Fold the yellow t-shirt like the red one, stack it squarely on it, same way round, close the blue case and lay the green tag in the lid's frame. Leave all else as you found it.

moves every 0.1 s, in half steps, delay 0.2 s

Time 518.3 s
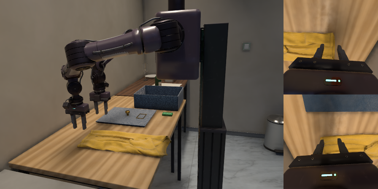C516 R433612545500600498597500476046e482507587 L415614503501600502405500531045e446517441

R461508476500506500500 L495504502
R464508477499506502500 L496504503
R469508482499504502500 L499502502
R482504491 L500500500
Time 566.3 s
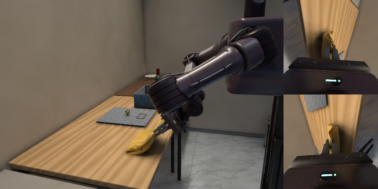C516 R521608510428566522563575480008e576547571 L509608474429566524437425520007e517543393

R479472505495498488500e555572481 L480474508496500487500e504508502
R479474503495498488500e557592453 L481478506497500487500e485478512
R479476503496500491500e568606427 L483480507496500489500e472446520
R484480505497502492500e572600406 L484482505496500491500e474442516
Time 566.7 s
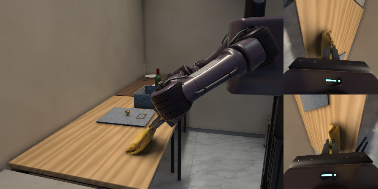C516 R516603511435574518570567478008e589563567 L505603476436574522430432522007e517544393

R485480508499502493500e560586389 L484482505496500491500e482452509
R482478509498502490500e543570376 L484482505496498489500e486456506
R480478508498502490500e520546380 L484482505496498489500e489460504
R481482506497502492500e501524397 L482484504496500489500e492466503
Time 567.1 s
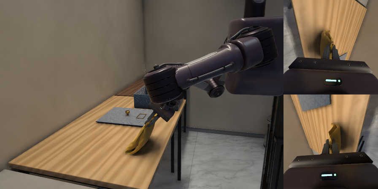C516 R512599513441579517575561476008e604583543 L500599477441579520425438524007e513532396

R488488505498500495500 L484486505496500489500e493472501
L484488505497500492500e495474502
L493490505498500495500
hold
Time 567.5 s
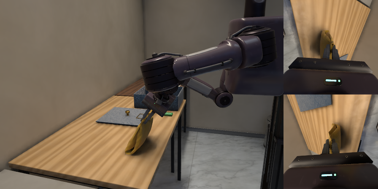C516 R509597514445582516578557475008e604587527 L496597478447583518421444525007e511525397

hold
R501498498500502500500
hold
hold
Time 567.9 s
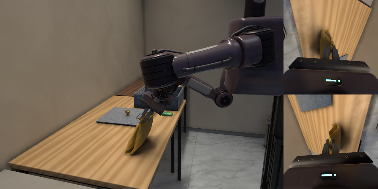C516 R509597514445582516578557475008e604587528 L496596478448584517420445525007e511525397

hold
R504498502 L502498501
R504492502e498494499 L502492501e501492498
R503480499e497482501 L503480499e501480498
R503468499e496468503 L503468499e501470498
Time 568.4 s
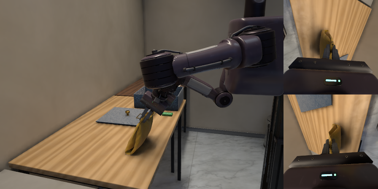C516 R509597514445582517578557475008e604586527 L496596478448584517420445525007e511524397

R503458499e496460496 L503458499e501462498
R503448499e497460480 L503448499e500454500
R503448499e497460480 L503448499e500454500
R503452499e496460489 L502452501e500458500
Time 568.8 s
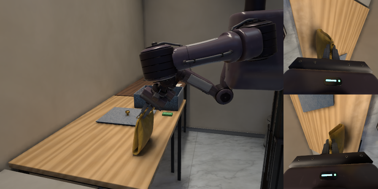C516 R509589514445582517578557474008e605579525 L496588478448584517420445525007e511516397

R502456501e495460497 L504456502e500460500
R502462501e496458504 L504460502e500462500
R502462501e495458506 L504460502e501462498
R504458502e496458503 L503460499e501460498
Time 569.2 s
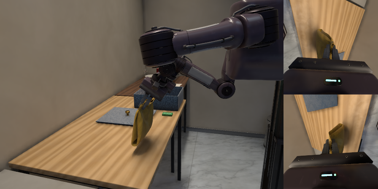C516 R509579514445582517578557474008e604570524 L496578478448584517420445525007e511507397

R504454500e497458496 L503456499e501458498
R503456499e496458500 L503456499e501458498
R503460499e495458502 L503458499e500458500
R502460501e496458504 L502460501e500460500
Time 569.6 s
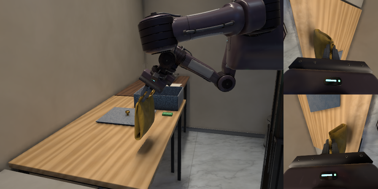C516 R509570514445582517578557474008e605560523 L496569478448584517420445525007e511497397

R502458501e495458502 L504458502e500460500
R502458501e496458504 L504458500e501460498
R503466499e495458518 L504464500e501464498
R504478500e494462529 L503478499e501472498
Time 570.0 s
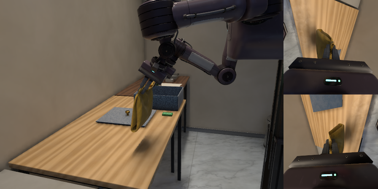C516 R509561514445582517578557474008e605551524 L496560478448584517420445525007e511488397

L502490501
R502496501
hold
L503496499
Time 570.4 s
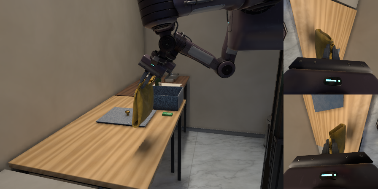C516 R509557514445582517578557474008e604547528 L496556478448584517420445525007e511485397

R503498499
hold
hold
hold
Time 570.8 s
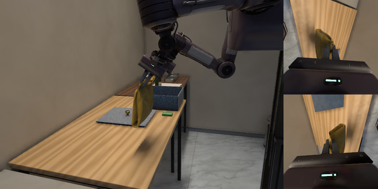C516 R509557514445582517578557474008e604547527 L496556478448584517420445525007e511485397

hold
hold
hold
R505492498501500503500 L507492499501500503500
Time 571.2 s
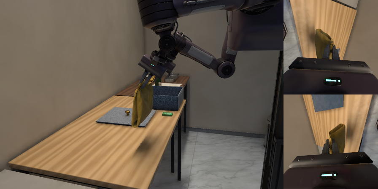C516 R509557514445582517578557474008e604547527 L496556478448584517420445525007e511485397

R507488499e503500521 L510488498502500505500e497486501
R507484499502498505500e503496529 L512486499503502508500e496478503
R508482497503498508500 L513482500503502508500e496476504
R507480499503500508500 L514482498503500508500e495482506
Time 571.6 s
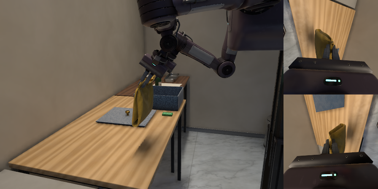C516 R510555513443580517576559475008e606546531 L497554478445581519423442525007e511482398

R507482499502500505500e503496530 L513484497504500509500e497482510
R505482498502500505500e503494533 L513486497503500508500e497480510
R507486499502500505500e496494525 L510486498501500507500e496482512
Re494496512 L507492499e499490506
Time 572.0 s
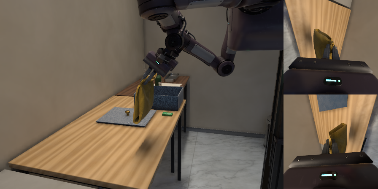C516 R511551513439577519573564477008e607545537 L499551478440577521427436524007e510478400

R503496499
R501498498500500500500
hold
L504498497502500501500
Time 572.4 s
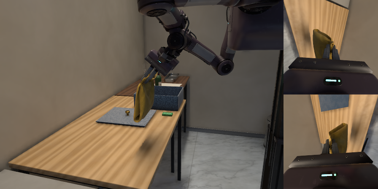C516 R511550513438576519572565477008e607545538 L499550478438576521428435524007e510476401

hold
hold
hold
B500498500
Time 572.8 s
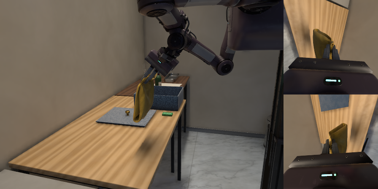C516 R511550513438576519572565477008e606545539 L499550477438576522428434523007e510476400

B501493500
R504498502 L504498502 B503486500
B504480500
B505475500
B506470500
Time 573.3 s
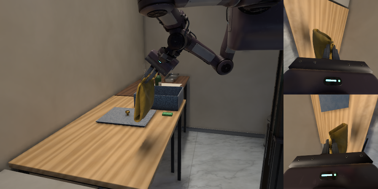C516 R511550516438576519572565477008e607545544 L500550480438575522428434523007e510476406

B507465500
B508460500
B509456500
B510452500
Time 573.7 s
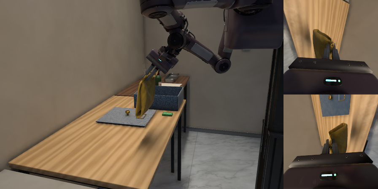C516 R513550531438576519572565477008e609545559 L502550495438576522428435523007e512476421

B510448500
B511444500
B512441500
B512439500
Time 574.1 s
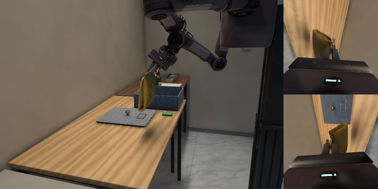C516 R516550553438576519572565477008e612545582 L504550517438576522428435523007e515476444

B512437500
B513436500
B513435500
B513434500
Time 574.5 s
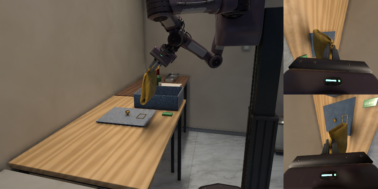C516 R519550581438576519572565477008e615545610 L508550545438576522428435523007e518476472

B513434500
B514435500
B513436500
B512437500
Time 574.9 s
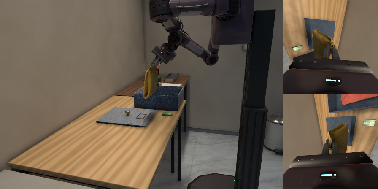C516 R523550611438576519572565477008e619545640 L511550575438576522428435523007e522476502

B512439500
B512442500
B511445500
B510448500
